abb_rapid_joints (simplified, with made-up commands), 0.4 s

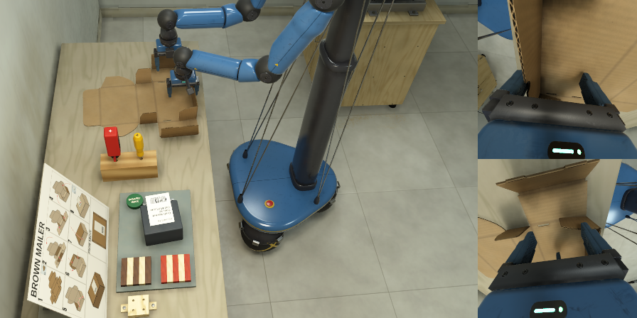R joints -10 15 82 0 -98 -82, 521 -136 82, -1 0 -100, -100 -3 1, 88. L joints -26 15 73 11 -83 -64, 480 -30 35, 0 -21 -98, 100 2 0, 94. Torso joints 835. Base. Camera 608 1436 1463, -16 -60 -78, -98 17 7
T_ROB_R: MoveAbsJ [-10.0,15.2,82.4,0.4,-98.1,-81.7], v10, fine, tool0;
T_ROB_R: g_MoveTo 87.9;
T_ROB_L: MoveAbsJ [-26.3,15.3,72.9,11.0,-82.9,-63.5], v10, fine, tool0;
T_ROB_L: g_MoveTo 94.0;
Set_torso [835.4];
Set_base [0.0,0.0,0.0];

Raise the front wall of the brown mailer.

T_ROB_R: MoveAbsJ [-10.1,15.5,81.9,0.1,-97.0,-81.7], v20, fine, tool0;
T_ROB_R: g_MoveTo 88.4;
T_ROB_L: MoveAbsJ [-26.0,17.0,66.5,11.2,-78.3,-64.7], v80, fine, tool0;
Set_base [-0.1,0.0,0.0];
